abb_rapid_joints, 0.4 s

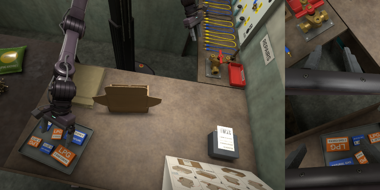R joints 6 37 28 74 -8 -65 49, 468 -737 218, 24 -61 -75, -93 -36 0, 110. L joints -5 40 -31 129 -8 -73 57, 444 150 209, 62 0 -79, 0 -100 0, 44. Torso joints 915. Base. Camera 798 -597 857, -35 33 -87, 65 76 3
T_ROB_R: MoveAbsJ [6.4,37.4,28.5,73.7,-8.4,-65.2,49.1], vmax, fine, tool0;
T_ROB_R: g_MoveTo 110.0;
T_ROB_L: MoveAbsJ [-5.3,40.1,-31.2,129.1,-8.4,-72.5,57.3], vmax, fine, tool0;
T_ROB_L: g_MoveTo 44.1;
Set_torso [915.2];
Set_base [0.0,0.0,0.0];

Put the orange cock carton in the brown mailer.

T_ROB_R: MoveAbsJ [6.6,37.4,28.4,73.7,-8.3,-65.3,48.9], vmax, fine, tool0;
T_ROB_L: MoveAbsJ [-5.4,40.2,-31.3,129.0,-8.2,-72.5,57.2], vmax, fine, tool0;
Set_torso [873.8];
Set_base [-0.1,-0.2,0.0];
